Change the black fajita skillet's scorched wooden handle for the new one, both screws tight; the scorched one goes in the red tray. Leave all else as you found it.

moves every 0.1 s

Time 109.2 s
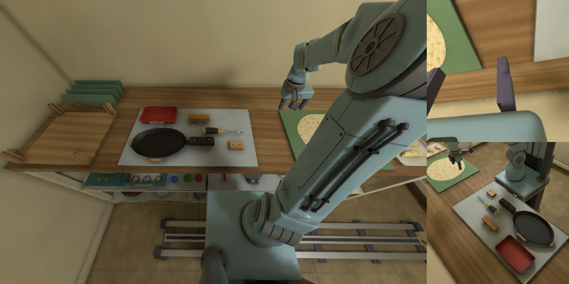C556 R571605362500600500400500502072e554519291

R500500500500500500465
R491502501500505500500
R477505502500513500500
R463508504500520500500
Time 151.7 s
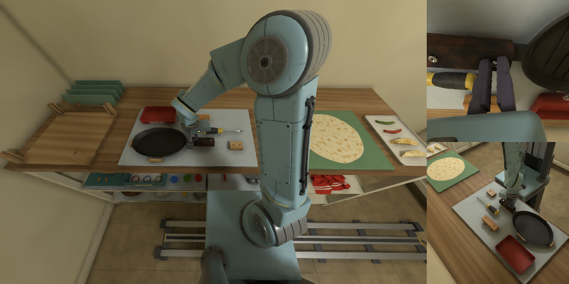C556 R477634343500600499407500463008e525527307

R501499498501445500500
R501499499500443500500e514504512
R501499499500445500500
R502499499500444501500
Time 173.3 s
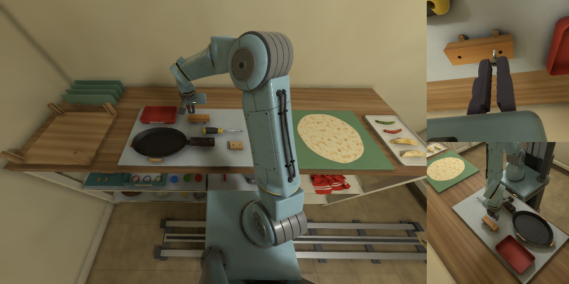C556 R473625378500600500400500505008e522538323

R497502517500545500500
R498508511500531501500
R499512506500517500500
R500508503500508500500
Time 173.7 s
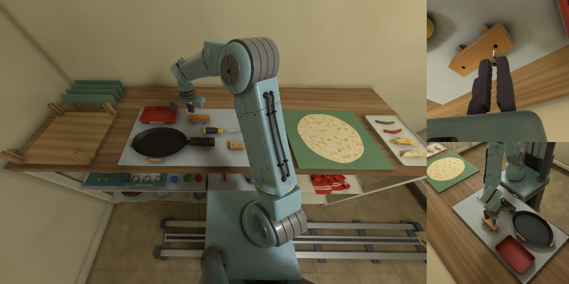C556 R472629383500600500410500545008e517541325

R499503501
hold
hold
R500503500
R500506500
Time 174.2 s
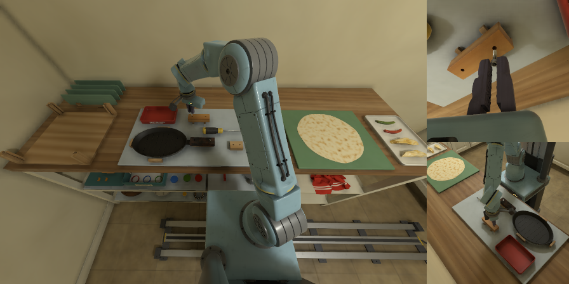C556 R472630383500600500411500545008e517542326

R500507500
R500506500
R500506500
R500507500
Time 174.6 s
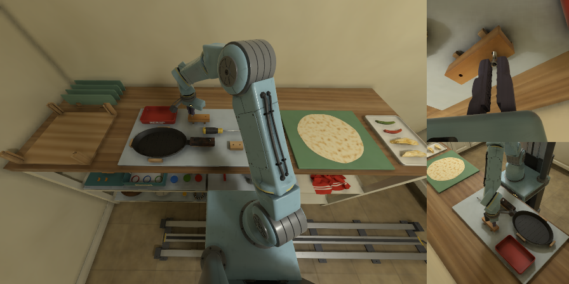C556 R472632383500600500411500545008e516543327

R500508500
R500509500
R500508500
R500506500
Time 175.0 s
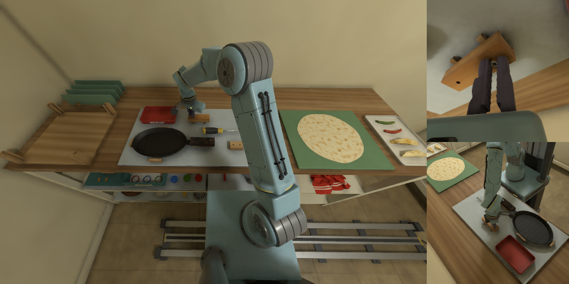C556 R472636383500600500411500545008e516544328

R500503500
hold
hold
R500501500500500500510
R500501500500500500509
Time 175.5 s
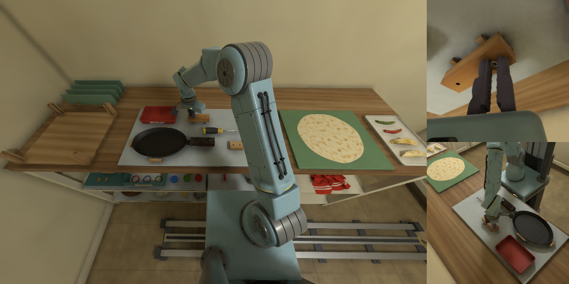C556 R472636383500600500411500545010e515544328

hold
hold
R500494500
R499483500500501500500
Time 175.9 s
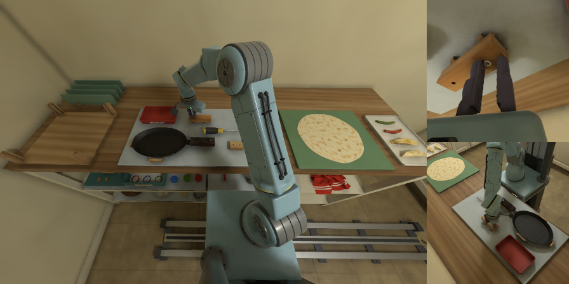C556 R472635383500600500411500545017e516544328

R504478492500511500500
R514484479500527500500
R521491468500540500500
R524497462500546500500e509475468
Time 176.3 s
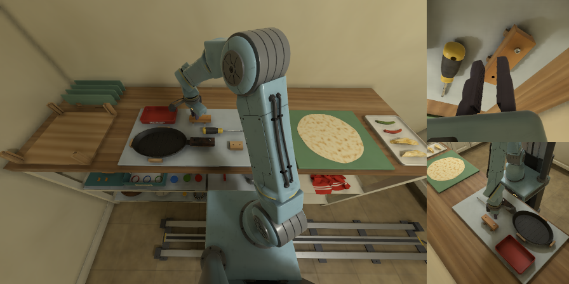C556 R478629373500600500440500580017e517536318

R525500461499547500500
R526501462499547500500
R525501463500547500500
R524501463500546500500
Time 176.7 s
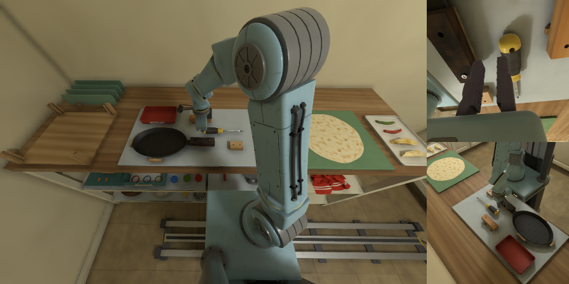C556 R489629356499600501507499600017e521527304

R522501467499541500500
R518501473499534499500
R513502481499525499500
R509504487500517500500
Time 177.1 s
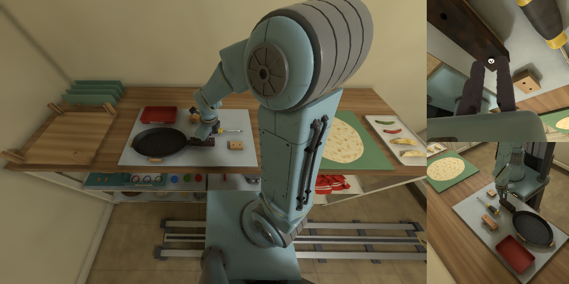C556 R496630345500600500551500586017e523522294

R505505492500510500500
hold
hold
hold
hold
